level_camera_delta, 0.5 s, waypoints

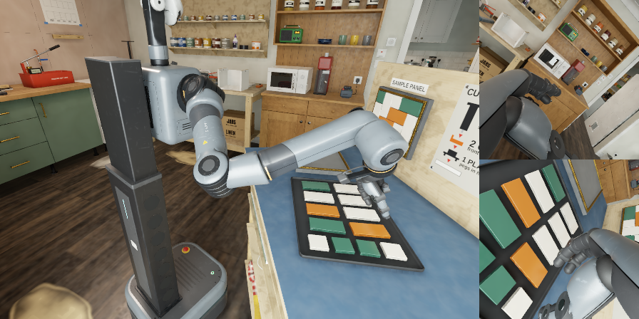R 365 371 491, 45 87 -21, 10 18 98, 57, tips 17 10 124, 27 83 125, 6 84 124, -13 40 67. L -191 193 1397, 99 15 3, 2 7 -100, 96, tips 17 13 122, 29 -106 123, 6 -107 125, -18 -107 121. Base. Camera 509, 1 45 89, 100 -2 0

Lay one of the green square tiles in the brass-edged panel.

R450530491507503517501t500500500i500500500m500500500r500500500 L500500500 B500500500
